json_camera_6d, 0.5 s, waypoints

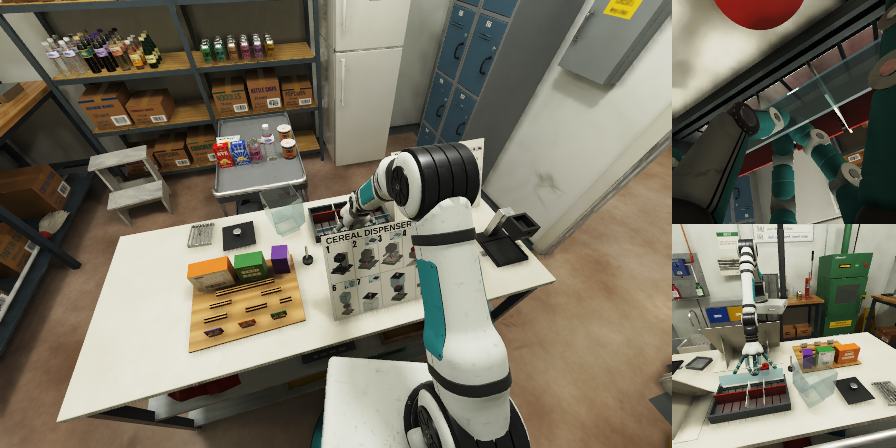R 58 -5 1018, -10 25 96, -28 -94 21, 0, tips 0 -7 146, 100 -33 140, 5 7 145, -6 7 145, -100 -33 140. Base. Camera 854, 0 -65 -76
{"arm": {"position": [0.058, -0.005, 1.018], "rotation": [-0.956, 0.247, -0.160, -0.278, -0.937, 0.214], "gripper": 0.000, "thumb": [0.000, -0.007, 0.146], "index": [0.100, -0.033, 0.140], "middle": [0.005, 0.007, 0.145], "ring": [-0.006, 0.007, 0.145], "little": [-0.100, -0.033, 0.140]}, "base": [0.000, 0.000, 0.000]}

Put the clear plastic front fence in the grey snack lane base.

{"arm": {"position": [0.059, 0.007, 1.034], "rotation": [-0.957, 0.220, -0.190, -0.260, -0.941, 0.217], "gripper": 0.000, "thumb": [0.000, 0.011, 0.133], "index": [0.100, -0.033, 0.140], "middle": [-0.005, -0.005, 0.136], "ring": [0.003, -0.005, 0.135], "little": [-0.101, -0.033, 0.140]}, "base": [0.000, 0.000, 0.000]}
